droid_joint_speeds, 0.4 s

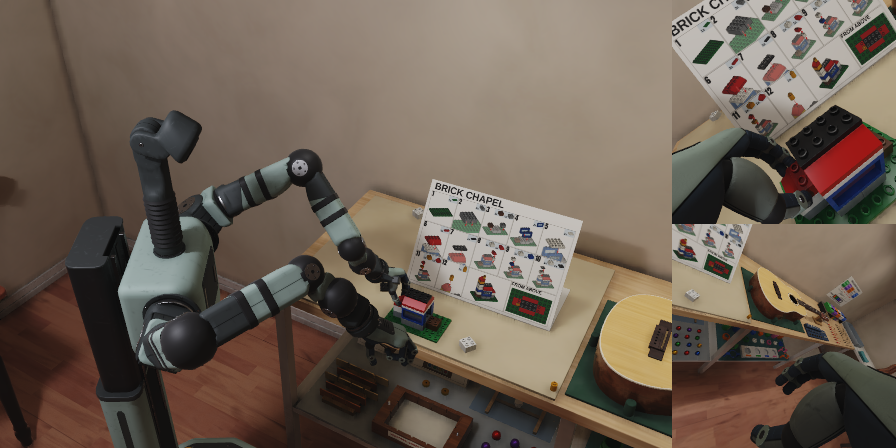R joints 157 45 45 102 62 -17 -40, 512 -272 333, 0 0 -100, 100 8 0, 45, tips 12 10 104, 19 68 105, 5 68 105, -8 34 55. L joints 120 8 31 97 53 11 57, 583 200 73, 25 -17 -95, -53 -85 1, 26, tips 14 -19 104, 20 -58 105, 6 -58 105, -9 -36 47. Torso joints 699. Base. Camera 427 -1229 1335, -1 81 -58, 100 -1 -2

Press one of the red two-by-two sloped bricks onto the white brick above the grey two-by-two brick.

[-0.01, -0.01, 0.00, -0.01, 0.00, 0.00, 0.00, 0.44, 0.000, 0.000, 0.000, 0.000, 0.000, 0.000, 0.000, 0.000, 0.000, 0.000, 0.000, 0.000, -0.03, 0.00, -0.01, -0.02, -0.02, 0.01, 0.00, 0.87, 0.000, 0.000, 0.000, 0.000, 0.000, 0.000, 0.000, 0.000, 0.000, 0.000, 0.000, 0.000, -0.001, 0.000, 0.000, 0.000]
